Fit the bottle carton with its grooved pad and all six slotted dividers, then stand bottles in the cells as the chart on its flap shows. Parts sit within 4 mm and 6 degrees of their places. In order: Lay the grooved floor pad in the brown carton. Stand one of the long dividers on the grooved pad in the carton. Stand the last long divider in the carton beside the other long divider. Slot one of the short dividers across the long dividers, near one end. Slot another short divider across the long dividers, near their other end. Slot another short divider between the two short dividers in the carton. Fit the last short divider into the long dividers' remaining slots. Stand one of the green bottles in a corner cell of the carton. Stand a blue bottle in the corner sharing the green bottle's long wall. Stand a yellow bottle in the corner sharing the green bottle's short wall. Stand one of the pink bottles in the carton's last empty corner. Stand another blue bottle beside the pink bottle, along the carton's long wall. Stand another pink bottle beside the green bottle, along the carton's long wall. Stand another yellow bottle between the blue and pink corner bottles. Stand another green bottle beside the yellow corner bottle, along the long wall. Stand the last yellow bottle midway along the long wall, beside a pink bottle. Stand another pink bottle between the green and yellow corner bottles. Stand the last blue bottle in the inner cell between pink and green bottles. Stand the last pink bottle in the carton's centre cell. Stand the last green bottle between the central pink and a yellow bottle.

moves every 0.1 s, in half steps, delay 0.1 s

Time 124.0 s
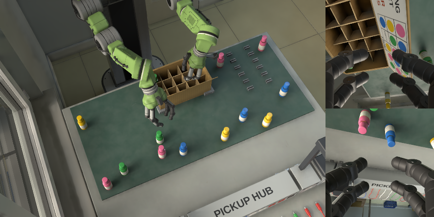C562 R490841419528589463579501561031t519477646i518523647m482523646r482476647e432816501 L518846476474596496516500401030t518523646i518477646m482477647r482522647e506805549

R540486492 L592476515504466488500
R522490495e510492494 L592478519504466488500e528476500
R508494499 L592480525504468488500
R500496500499500498500 L592478530506468487500
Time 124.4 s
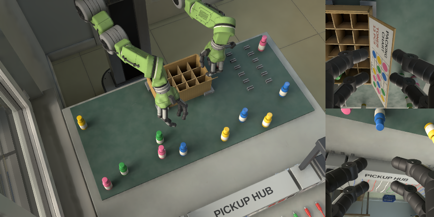C562 R500838417530587461579500561031t519477646i518523647m482523646r482476647e438812499 L539842479483598493541500409030t518523646i518477646m482477647r482522647e513801549

R496498501 L590480535506466489500
L587480538506466489500
L585484545509466490500
Re501500497 L582484549507468491500e530478505
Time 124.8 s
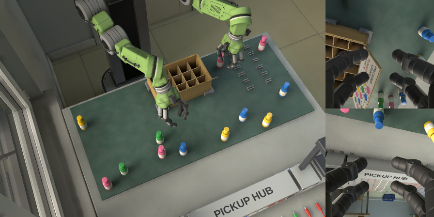C562 R501837417530587461579500561031t519477646i518523647m482523646r482476647e438812498 L560838487493600494563500422030t518523646i518477646m482477647r482522647e519798549

Re501502497 L568486546508474493500e525476507
Re501502497 L554490538506478493500e520482503
L536492526504484494500e515492500
L519494516503492497500
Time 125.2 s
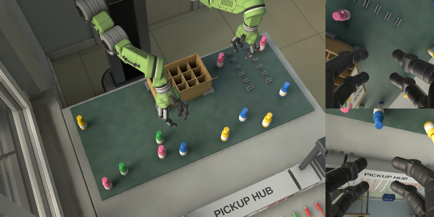C562 R501837417530587460579500561031t519477646i518523647m482523646r482476647e438813498 L576835497498600499578501437030t518523646i518477646m482477647r482522647e525793551

L506496509502496499500
hold
hold
hold
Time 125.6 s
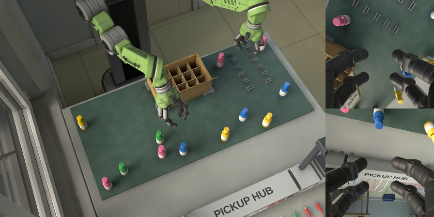C562 R501837417530587461579500561031t519477646i518523647m482523646r482476647e438813498 L579835499499600500580501441030t518523646i518477646m482477647r482522647e526793551

hold
R497498503 L496498501
L494498500
Re496484506
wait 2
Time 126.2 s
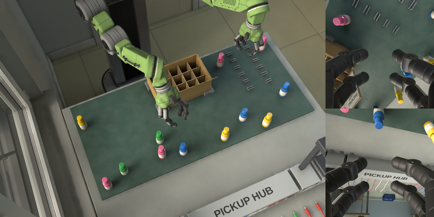C562 R501837417530587460579500561031t519477646i518523647m482523646r482476647e438812498 L579835499499600500580501440030t518523646i518477646m482477647r482522647e526793551

hold
R496500501 L496500501
R496510501e500504500 L496510501e502514495
R496524501e498512501 L496524501e501526497
R497526503e498516501 L498526501e501524497
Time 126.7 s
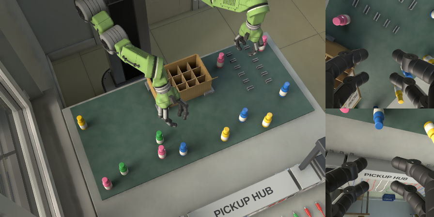C562 R501838417530587460579500561031t519477646i518523647m482523646r482476647e438813499 L578836499499600500580501440030t518523646i518477646m482477647r482522647e526794551

R497518503e500514500 L498516501e501518497
R498510501e501512497 L497508503e501514497
R498514501e503514497 L497512503e501516497
R496514501e501516497 L496516501e501516497
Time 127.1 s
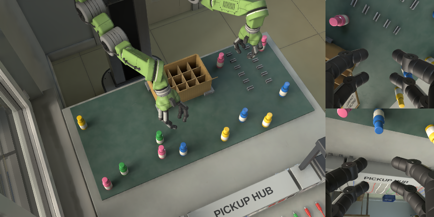C562 R501843417530587461579500561031t519477646i518523647m482523646r482476647e437816499 L579841499499600500580501440030t518523646i518477646m482477647r482522647e526798551

R497516503e501516497 L496516501e500516496
R496516501e501514497 L496514501e500518496
R496514501e501512497 L496512501e502516495
R496510501e501512497 L498510501e502514495
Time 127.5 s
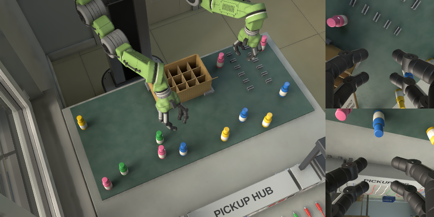C562 R501847417530587461579500561031t519477646i518523647m482523646r482476647e437820499 L578845499499600500580501440030t518523646i518477646m482477647r482522647e526802551

R498512501e501514497 L499514503e501514497
R498516501e501516497 L497518503e501518497
R497518503e501516497 L496518501e501520497
R497516503e501514497 L496514501e500518496
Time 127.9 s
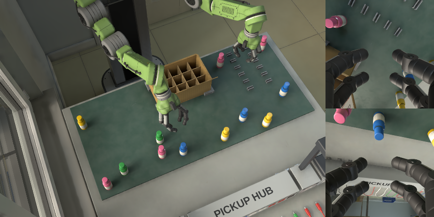C562 R501850417530587460579500561031t519477646i518523647m482523646r482476647e438823499 L579848499499600500580501440030t518523646i518477646m482477647r482522647e526806551

R496512501e501512497 L496510501e500514496
R496512501e501512497 L496510501e500512496
R496512501e501512497 L498512501e500514496
R498512501e501512497 L498512501e503514497
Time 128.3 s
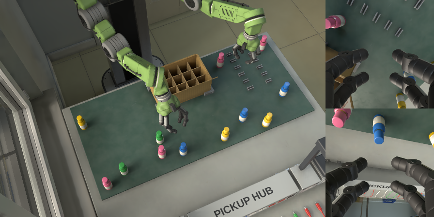C562 R501854417530587461579500561031t519477646i518523647m482523646r482476647e437827499 L578851499499600500580501440030t518523646i518477646m482477647r482522647e526809551

R498512501e501512497 L499512503e501514497
R496512501e501512497 L497512503e501514497
R496512501e501512497 L496512501e501514497
R496512501e501512497 L496510501e500514496
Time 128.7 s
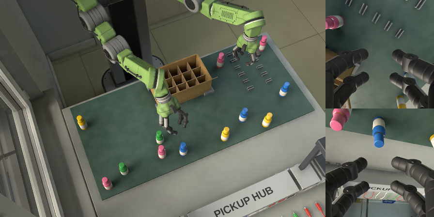C562 R501857417530587461579500561031t519477646i518523647m482523646r482476647e437830499 L579855499499600500580501440030t518523646i518477646m482477647r482522647e526812551

R499512503e501512497 L496510501e500514496
R499514503e501514497 L496514501e501516497
R496514501e501514497 L498514501e500516496
R496512501e501512497 L498512501e500514496
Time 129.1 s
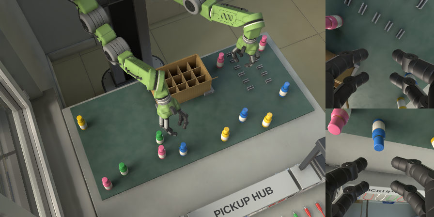C562 R501860417530587461579500561031t519477646i518523647m482523646r482476647e438833499 L578858499499600500580501440030t518523646i518477646m482477647r482522647e526815551

R496512501e501510497 L496510501e501512497
R498512501e501510497 L497512503e501514497
R496512501e501512497 L497510503e501514497
R496512501e501514497 L498512501e500514496
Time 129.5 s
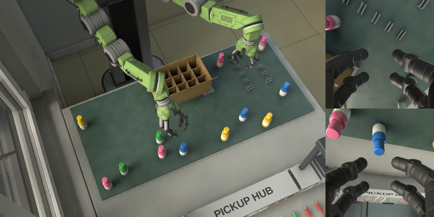C562 R501863417530587461579500561031t519477646i518523647m482523646r482476647e437836499 L578861499499600500580501440030t518523646i518477646m482477647r482522647e526818551

R496512501e501514497 L498512501e500514496
R498514501e501512497 L496514501e501516497
R498512501e501510497 L496512501e501514497
R497510503e501510497 L496510501e501512497
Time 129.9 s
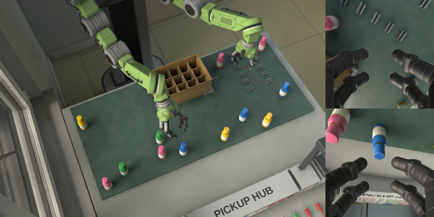C562 R501866417530587460579500561031t519477646i518523647m482523646r482476647e437839499 L579864499499600500580501440030t518523646i518477646m482477647r482522647e526822551

R497510503e501510497 L498510501e501512497
R498510501e501510497 L498510501e501512497
R498510501e501510497 L496510501e501514497
R496512501e501512497 L496510501e501514497
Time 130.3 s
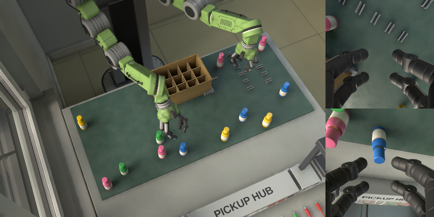C562 R501869417530587460579500561031t519477646i518523647m482523646r482476647e437842499 L579867499499600500580501440030t518523646i518477646m482477647r482522647e526824551

R496514501e501514497 L497512503e501514497
R496512501e501512497 L499512503e501514497
R498510501e501510497 L498510501e501514497
R498512501e501510497 L498510501e500512496
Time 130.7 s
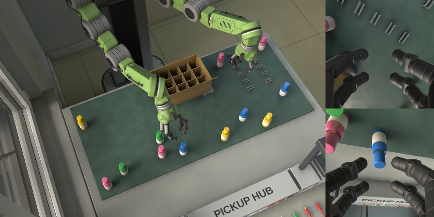C562 R501872417530587461579500561031t519477646i518523647m482523646r482476647e437845499 L578870499499600500580501440030t518523646i518477646m482477647r482522647e526827551

R499510503e501510497 L496510501e501512497
R497504503e501508497 Le501508497
R496500501e503506497 Le500504496
Re502504495 Le502502495
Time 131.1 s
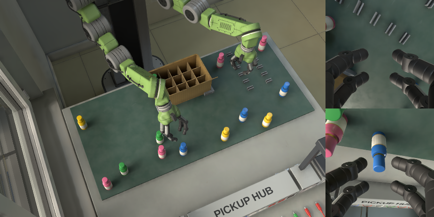C562 R501874417530587461579500561031t519477646i518523647m482523646r482476647e438848499 L578872499499600500580501440030t518523646i518477646m482477647r482522647e526830551

hold
hold
R500510496e504508494
R504524490
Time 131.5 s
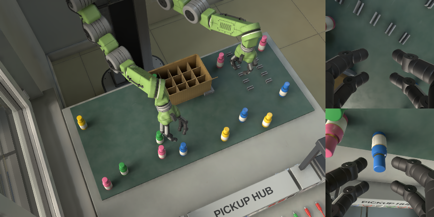C562 R501874417530587461579500561031t519477646i518523647m482523646r482476647e438848499 L578872499499600500580501440030t518523646i518477646m482477647r482522647e526830551

R507534486
R509540485
R507544486
R506542489
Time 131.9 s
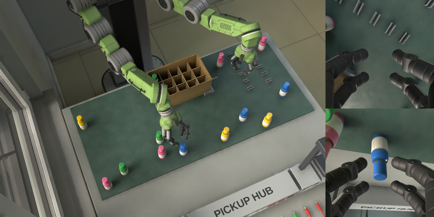C562 R503881414530587461579500561031t519477646i518523647m482523646r482476647e439850497 L578872499499600500580501440030t518523646i518477646m482477647r482522647e526830551

R505532491
R502520495
R499508498
hold
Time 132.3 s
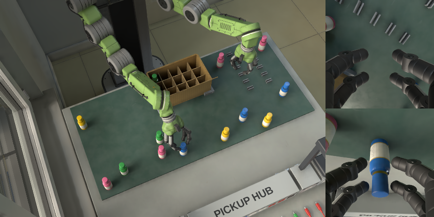C562 R505889412530587461579500561031t519477646i518523647m482523646r482476647e439850497 L578872499499600500580501440030t518523646i518477646m482477647r482522647e526830551

R498498501
hold
Rm500493500r500507500
hold
hold
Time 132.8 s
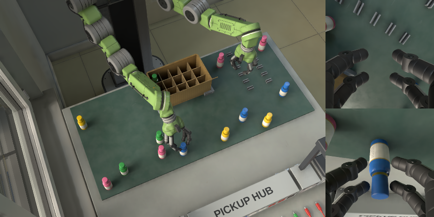C562 R505889411530587461579500561031t519477646i518523647m482520646r482479647e439850497 L578872499499600500580501440030t518523646i518477646m482477647r482522647e526830551

Rm500497500r500503500
Rm500496500r500505499
Rm500494500r500507498
Rm500493499r500509498
Rm500492498r500511497
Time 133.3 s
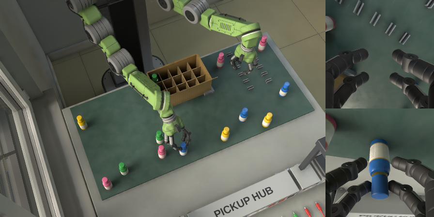C562 R505889411530587460579500561031t519477646i518523647m482518647r482482647e439850497 L578872499499600500580501440030t518523646i518477646m482477647r482522647e526830551

Rm500491497r500512496
Rm500490496r500512496
hold
hold
R496488501
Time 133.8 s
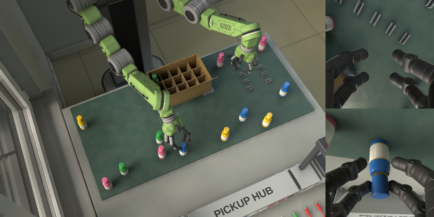C562 R505889411530587460579500561031t519477646i518523647m482517647r482483647e439850497 L578872499499600500580501440030t518523646i518477646m482477647r482522647e526831551

R496474501498498501500
R498452501497490499500
R499434503499482498500
R499428509499474498500
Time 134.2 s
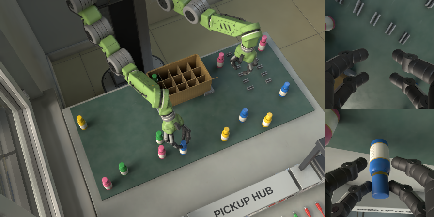C562 R505882411533586461576500565031t519477646i518523647m482518647r482483647e439849496 L579872499499600500580501440030t518523646i518477646m482477647r482522647e526830551

R500432517500470500500
R503436529500468500500
R508436536499466498500
R508438542499464498500
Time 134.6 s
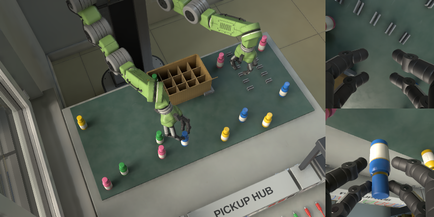C562 R506868416541586469559501580031t519477646i518523647m482518647r482483647e439844494 L578872499499600500580501440030t518523646i518477646m482477647r482522647e526830551

R510440546499464498500
R511442548502464499500
R511444549502464499500
R512444551499464498500
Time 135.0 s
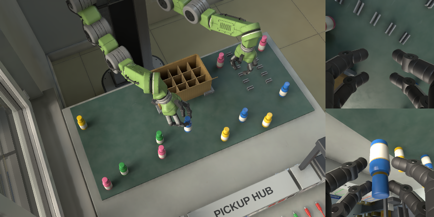C562 R509855426549585481535500594031t519477646i518523647m482518647r482483647e439840493 L578872499499600500580501440030t518523646i518477646m482477647r482522647e526830551

R511444554499464498500
R512444556502464499500
R511444560502462499500
R512448562501464497500
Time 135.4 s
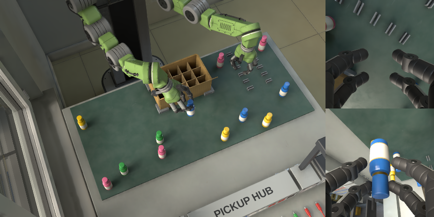C562 R512843439553585495509500600031t519477646i518523647m482518647r482483647e441835493 L578872499499600500580501440030t518523646i518477646m482477647r482522647e526830551

R512450566501464497500
R511454575499464498500
R511458582500464500500
R512470588502464499500
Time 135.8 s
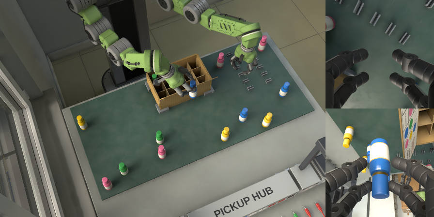C562 R515833454553584509481501598031t519477646i518523647m482518647r482483647e443829495 L578872499499600500580501440030t518523646i518477646m482477647r482522647e526830551

R511480592502464499500
R511494592502464499500
R510502593501464497500
R508512594502464499500
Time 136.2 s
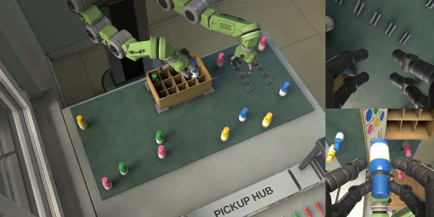C562 R517830475549584524456501590031t519477646i518523647m482518647r482483647e444825502 L578872499499600500580501440030t518523646i518477646m482477647r482522647e526830551

R508518596502462499500
R509524591502464499500
R508530585502464499500e499500535 Le501502497
R508538572502464499500
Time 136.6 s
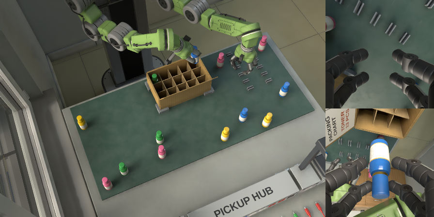C562 R519834495541583537433501574031t519477646i518523647m482518647r482483647e443825512 L578872499499600500580501440030t518523646i518477646m482477647r482522647e526830551

R506548562504464499500
R505558550504464499500
R502560538502466499500 L498498501
R501558523502470499500
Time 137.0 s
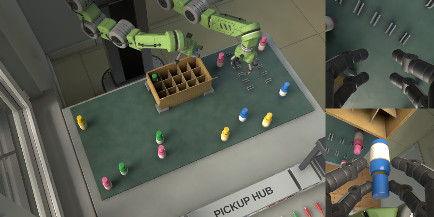C562 R521846508530582548415500553031t519477646i518523647m482518647r482483647e444827517 L578872499499600500580501440030t518523646i518477646m482477647r482522647e526831551

R499552513501476497500
R499536507499484498500
R497522503500492500500
R496510501500496500500
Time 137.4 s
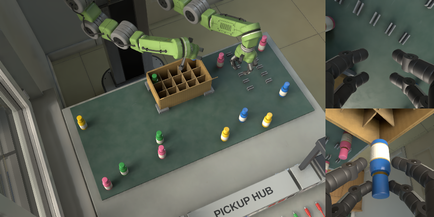C562 R521856511522582553408500539031t519477646i518523647m482518647r482483647e445830518 L579872499499600500580501440030t518523646i518477646m482477647r482522647e526831551

hold
hold
R498514501
R500534500
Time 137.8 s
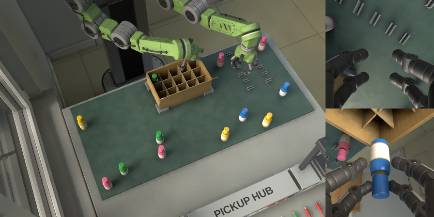C562 R521857511522582553407500538031t519477646i518523647m482518647r482483647e445830518 L579872499499600500580501440030t518523646i518477646m482477647r482522647e526831551

R501554502503500501500
R498564501
R496570501
R496570501
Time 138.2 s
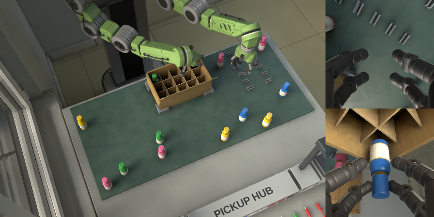C562 R521870511521581554407499538031t519477646i518523647m482518647r482483647e445837518 L579872499499600500580501440030t518523646i518477646m482477647r482522647e526831551

R496570501
R498562501
R498546501
R496528501
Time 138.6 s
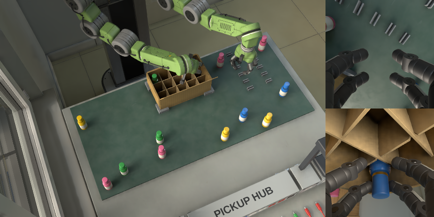C562 R521885511521581554407499538031t519477646i518523647m482518647r482483647e444845519 L579872499499600500580501440030t518523646i518477646m482477647r482522647e526831551

R496512501
hold
hold
Rm500504500r500494500
R498500501m500507500r500492500
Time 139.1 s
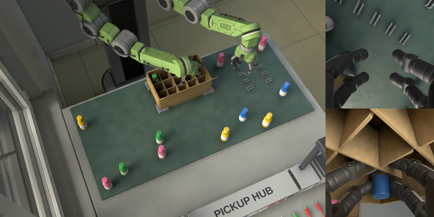C562 R521887511521581554407499538031t519477646i518523647m482518647r482483647e443846519 L578872499499600500580501440030t518523646i518477646m482477647r482522647e526831551

Rm500508500r500493499
Rm500505500r500495500
Rm500500499r500499500
Rm500497499r500501500
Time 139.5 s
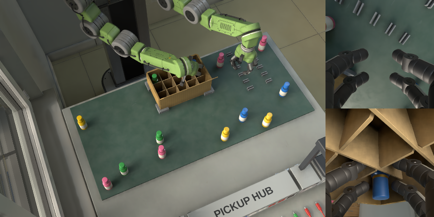C562 R521887511521581554407499538031t519477646i518523647m482524647r482477646e444846519 L579872499499600500580501440030t518523646i518477646m482477647r482522647e526831551

Rm500496500r500502501
Rm500498500
Rm500500501r500501500
Rm500501500r500500499
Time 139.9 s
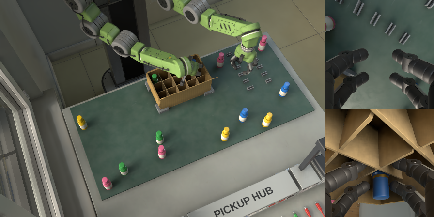C562 R521887511521581554407499538031t519477646i518523647m482522647r482478647e443846519 L579872499499600500580501440030t518523646i518477646m482477647r482522647e526831551

Rm500501500
Rr500499500
R496496501m500501500 L497498499
R496480501 L506496487498494501500
R498462501 L517494472496488501500
R498440501498502501500 L530490447493480503500
R498424501 L542488427489472504500
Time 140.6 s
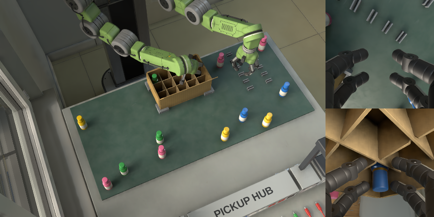C562 R521883511521581554408499538031t519477646i518523647m482523647r482477647e444845519 L581871495499600499583501444030t518523646i518477646m482477647r482522647e529830548

R493432499498506501500 L542486427487468505500
R484450493498510501500 L535488436487466505500
R459464480494518502500 L525490449484466504500
R435474462491526506500 L518492458484466502500
